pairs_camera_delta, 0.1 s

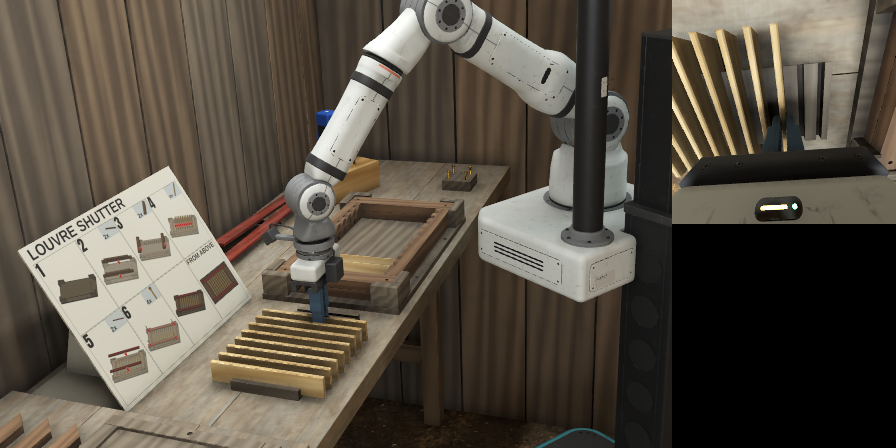R -27 163 1597, 7 93 36, 38 -36 85, 7. Base. Camera 769, -7 -93 -36

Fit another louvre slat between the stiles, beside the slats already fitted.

position x=-1 y=-25 z=-9 rotation rx=+0.0 ry=+0.0 rz=+0.1 grip=-7 | base forward=+0 left=+0 turn_left=+0.0
